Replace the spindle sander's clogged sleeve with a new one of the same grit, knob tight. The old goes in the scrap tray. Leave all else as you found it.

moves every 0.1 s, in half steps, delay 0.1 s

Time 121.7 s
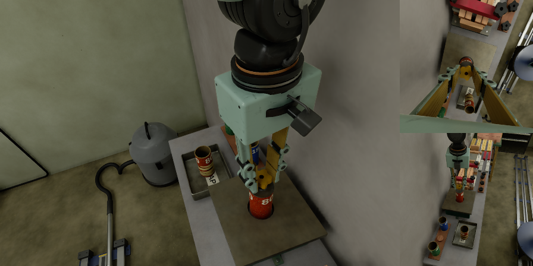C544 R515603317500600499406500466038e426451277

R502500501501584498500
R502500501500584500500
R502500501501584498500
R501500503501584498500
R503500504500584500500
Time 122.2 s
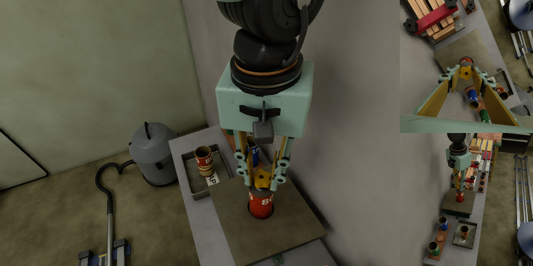C544 R514603317500600500409500541038e426451277

R504500502500584500500
R504500502501584498500
R504500502501584498500
R504500502501584498500
R504500502501582498500
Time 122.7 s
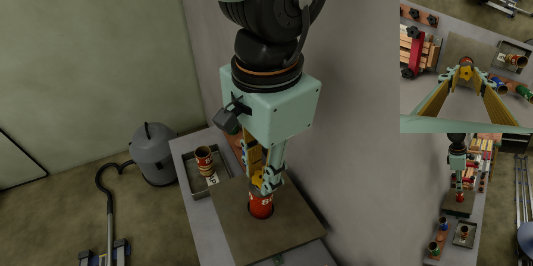C544 R514603317499600500463500593038e427451277

R504500502501582498500
R504500502501584498500
R504500500501584498500
R504500500500584500500
R504500500500584500500
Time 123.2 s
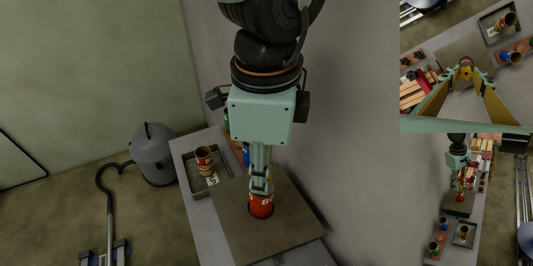C544 R514603317499600500537500593038e426451277

R503500499499584497500
R503500499498584499500
R503500499500584500500
R503500499500584500500
R503500499500584500500
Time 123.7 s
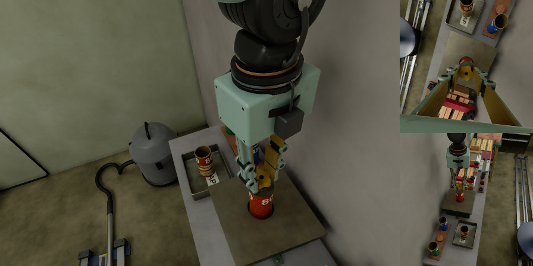C544 R514603317500600500591500541038e426451277

R503500499500584500500
R503500499500584500500
R501500498500584500500
R501500498500582500500
R501500498500582500500
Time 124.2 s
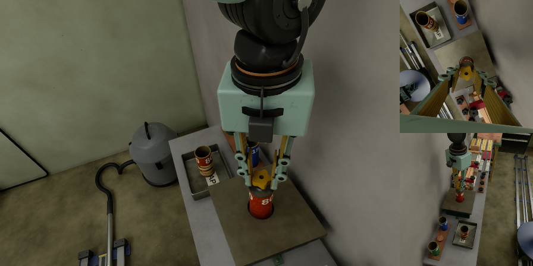C544 R515603317500600500594500467038e426451277

R501500498500582500500
R501500498500572500500
R501500498500558500500
R500500500500534500500
hold
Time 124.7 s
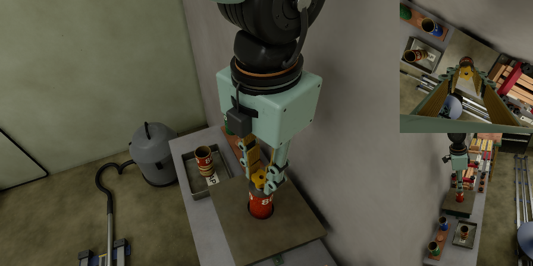C544 R515603317500600500556500417038e426451277

hold
hold
R501500498500500500511
hold
hold
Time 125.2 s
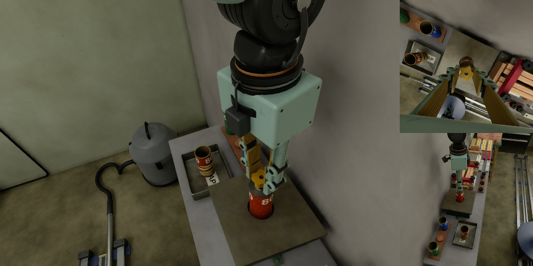C544 R515603317500600500555500416042e426451277

hold
R499500502500488500500
R499500502500466500500
R500500500500444500500
R500500500500428500500
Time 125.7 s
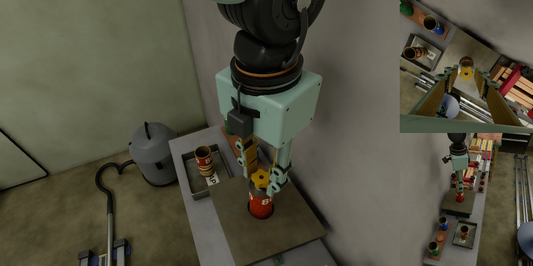C544 R515603317500600500567500426049e426451277

R500500500500420500500
R500500500500416500500
R500500500498416499500
R500500500498416499500
R500500500500416500500
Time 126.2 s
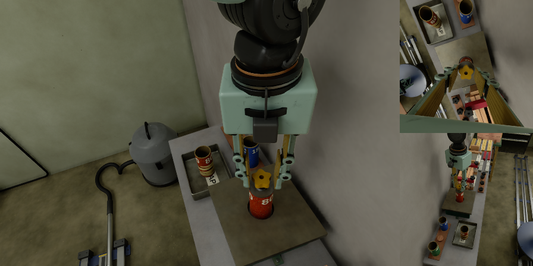C544 R515603317500600500600500491049e426451277

R501500498500416500500
R500500500500418500500
R499500502500418500500
R500500500500416500500
R500500500500416500500
